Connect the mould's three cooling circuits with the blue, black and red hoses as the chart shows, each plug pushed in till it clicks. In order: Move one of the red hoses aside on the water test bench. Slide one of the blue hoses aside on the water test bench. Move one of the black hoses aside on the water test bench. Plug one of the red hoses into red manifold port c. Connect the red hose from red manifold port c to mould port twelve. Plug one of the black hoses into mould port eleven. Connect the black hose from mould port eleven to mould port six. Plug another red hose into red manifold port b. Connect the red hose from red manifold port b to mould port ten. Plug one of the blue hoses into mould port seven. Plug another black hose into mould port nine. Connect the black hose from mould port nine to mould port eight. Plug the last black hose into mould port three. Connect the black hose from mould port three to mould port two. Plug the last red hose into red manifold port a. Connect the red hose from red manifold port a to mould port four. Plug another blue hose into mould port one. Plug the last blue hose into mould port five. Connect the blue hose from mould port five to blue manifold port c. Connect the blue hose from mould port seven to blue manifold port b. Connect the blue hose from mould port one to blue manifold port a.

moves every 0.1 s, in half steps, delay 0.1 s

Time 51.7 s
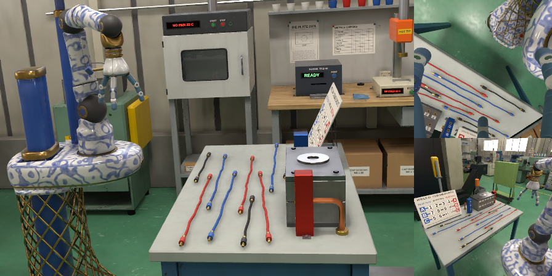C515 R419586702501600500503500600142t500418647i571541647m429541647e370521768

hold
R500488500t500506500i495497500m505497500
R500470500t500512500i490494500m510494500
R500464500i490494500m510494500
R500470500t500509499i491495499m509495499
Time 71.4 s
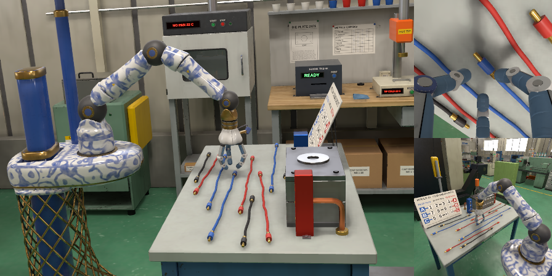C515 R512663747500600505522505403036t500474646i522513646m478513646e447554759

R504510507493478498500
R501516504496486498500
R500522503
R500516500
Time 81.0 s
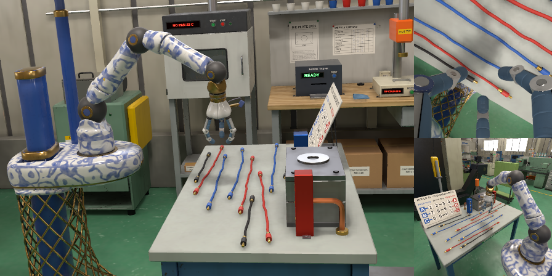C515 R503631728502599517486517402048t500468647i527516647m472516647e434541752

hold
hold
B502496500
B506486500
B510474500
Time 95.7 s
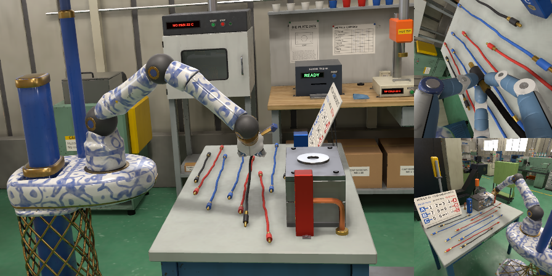C515 R530633705511556582492583445009t500484644i511504645m491502645e458555677

R515436581
R516436583
R515440584
R516452588
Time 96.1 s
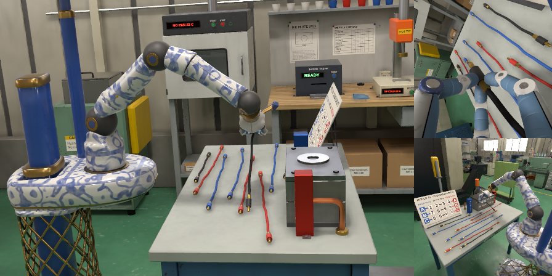C515 R533620723511556582492583445009t500484643i511504645m491502645e456547687

R517464596
R516482600
R515492603
R517498604
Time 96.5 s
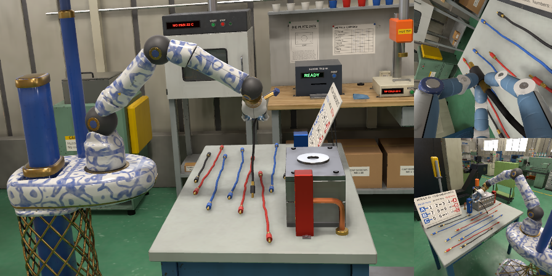C515 R537615745511556582492583445009t500484643i511504645m490502645e457545696

R515500603
R515500603
R515500605
R515500605
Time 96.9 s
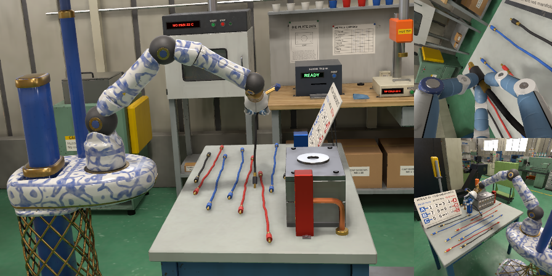C515 R540615768510556582492583445009t500484643i511504645m490502645e461547705

R517500604
R515500603
R515500603
R517502604
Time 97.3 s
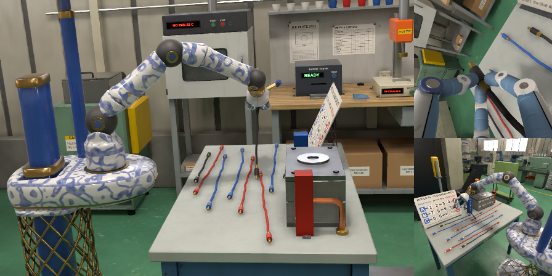C515 R544615792510556583492583445009t500484643i511504645m491502645e465552716

R517506601499502499500
R516524597
R513546588500502497500
R511568577m524490482
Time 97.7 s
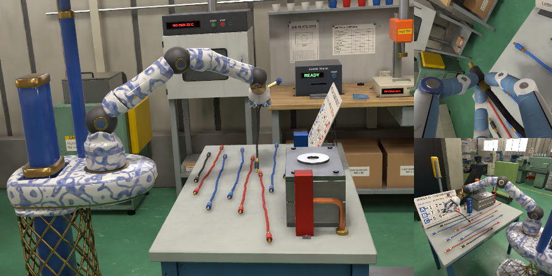C515 R547620813510556582492583444009t500484643i511504645m491502645e470561729

R511580566
R510586558
R509592554
R507596543
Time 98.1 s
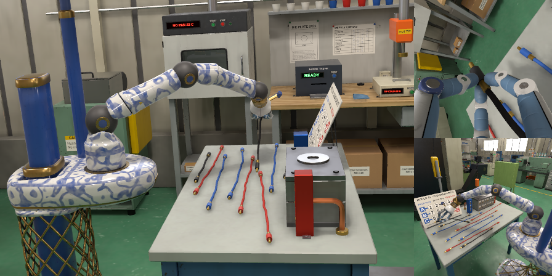C515 R549638827511556582492583445009t500484644i511504645m491502645e475577738

R506602533
R505600526
R505596520
R504582516
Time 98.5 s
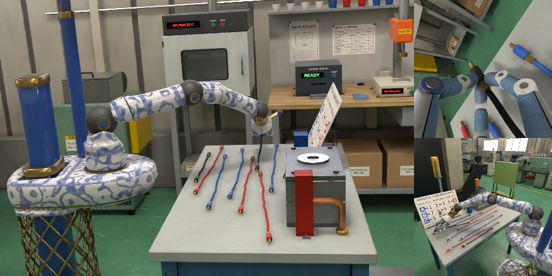C515 R550659834511556582492583445009t500484644i511504645m491502645e477595744

R502562509
R501542504
R500526500
hold
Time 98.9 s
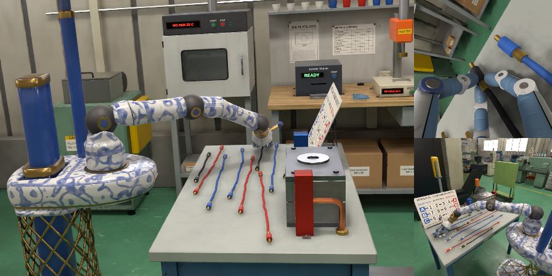C515 R550669835511556582492583445009t500484644i511504645m491502645e477605746

R501502499
hold
hold
hold
R499498499500498500500
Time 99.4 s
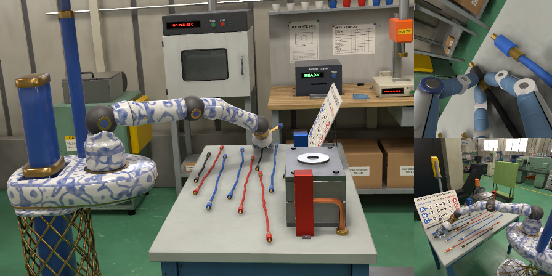C515 R550670835512556582492583445009t500484644i511504645m491502645e477606746

Rt500506498i487494493m513495493
R500500500t500501500i499500500m501500500
Rt500499500i501500500m499500500
Rt500499499i501501499m499501499
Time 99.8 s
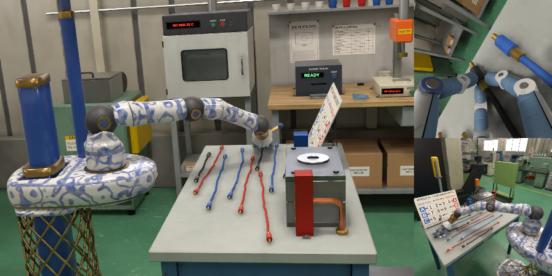C515 R550670835511556582493583445012t500483644i512505646m489503646e477607746

Rt500498499i501500499m499501499
Rt500497499i502501499m498501499
Rt500489501i511507500m488508500
Rt500489503i512508501m487510501
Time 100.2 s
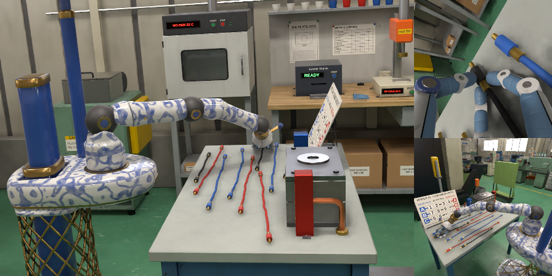C515 R550670835511556582493583445019t500479643i515506645m486504645e477607746

Ri511509501m490509501
Rt500498502i509509502m495506502
Rt500501501i507508502m496506502
Ri507509502m496506502
